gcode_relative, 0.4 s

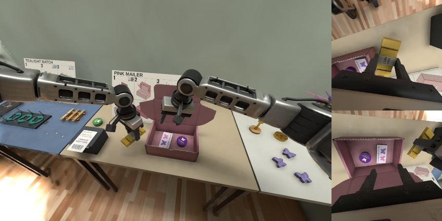R 473 17 190, 15 26 -95, -16 96 24, 59. L 445 178 120, 0 0 -100, 57 82 0, 44. Base. Head 5 41. Camera 124 7 558, 75 6 -66, 8 -100 0

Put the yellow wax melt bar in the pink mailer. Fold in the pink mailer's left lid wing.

T1 G91 G1 X5.1 Y-67.9 Z58.3 A14.7 B1.9 C13.6 S50.6
T2 G91 G1 X14.0 Y-79.6 Z11.5 A0.1 B0.0 C13.5 S35.0
